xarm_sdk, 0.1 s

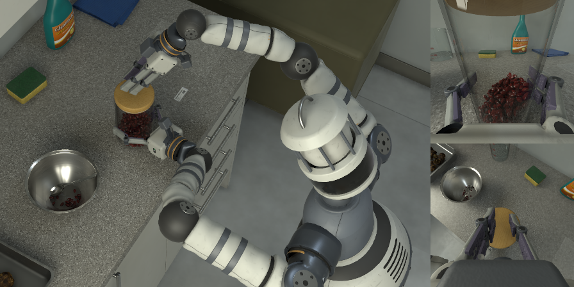R 593 -30 225, 48 35 -80, 59 -80 0, 28. L 599 -34 62, 97 -19 -12, -19 -98 0, 97. Camera -9 906 1588, 21 -53 -82, -88 -47 8
right.set_servo_cartesian([592.6, -29.8, 225.1, 179.8, -36.5, 36.5])
right.set_gripper_position(196)
left.set_servo_cartesian([598.7, -33.8, 61.8, 179.6, -83.1, -10.6])
left.set_gripper_position(688)

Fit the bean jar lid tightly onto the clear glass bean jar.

right.set_servo_cartesian([593.7, -30.6, 217.8, 180.0, -35.3, 35.9])
right.set_gripper_position(10)
left.set_servo_cartesian([598.9, -33.7, 60.5, 180.0, -83.0, -11.0])
left.set_gripper_position(609)
